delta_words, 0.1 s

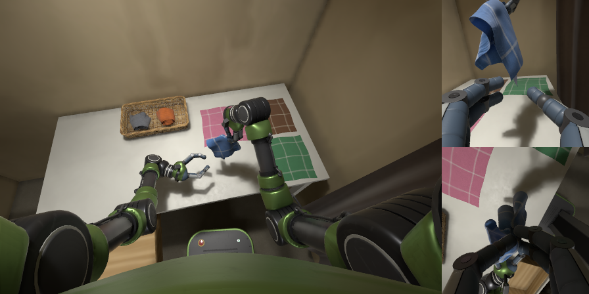R 39 680 407, -7 100 -4, 60 0 -80, 0, tips 0 -6 142, 12 7 145, -12 6 145. L -75 824 355, 94 -5 35, 35 21 -91, 32, tips 0 25 146, 12 -24 146, -12 -24 146. Base. Head -3 62. Camera 1814, 0 88 47, 100 0 0

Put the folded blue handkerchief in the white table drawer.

Rt500509496i500492497m500493497 L right 11 up 4 away 7 open 1t500500500i500499500m500500500 B500500500
